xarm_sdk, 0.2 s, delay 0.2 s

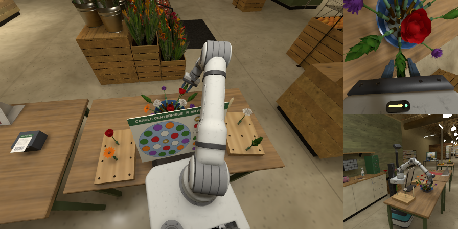R 675 -130 152, 2 43 -90, 41 82 40, 37. Base. Head -14 54. Camera -5 133 830, 57 -14 -81, -24 -97 0
arm.set_servo_cartesian([675.2, -130.3, 151.6, 155.9, -9.3, 157.4])
arm.set_gripper_position(287)
base.move(0.0, 0.0, 0.0)
head.move(-13.7, 53.8)

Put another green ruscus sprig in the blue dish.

arm.set_servo_cartesian([671.7, -126.3, 145.9, 155.9, -9.3, 157.3])
arm.set_gripper_position(269)
